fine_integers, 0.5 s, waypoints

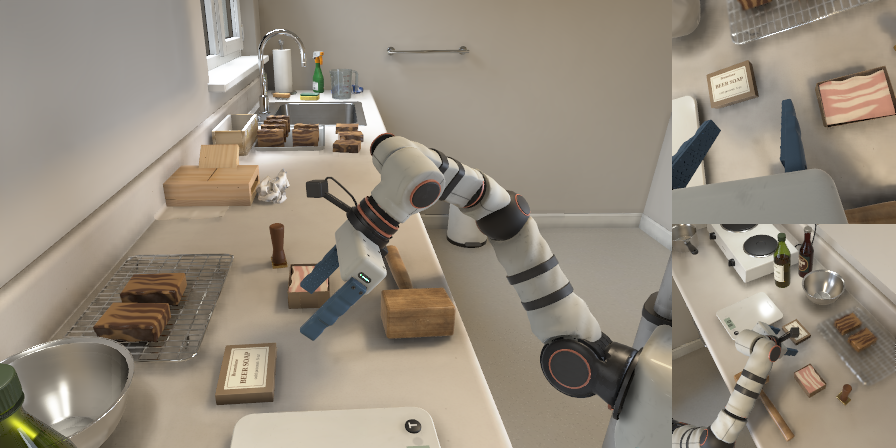R 392 -453 73, 51 -44 -74, -66 -76 0, 96. Camera 774 -11 433, -64 -65 -41, -71 70 -1
39174,-45296,7297,25436,-9484,9813,9600

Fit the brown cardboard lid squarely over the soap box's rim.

48196,-46764,5461,25680,-9511,9492,9600
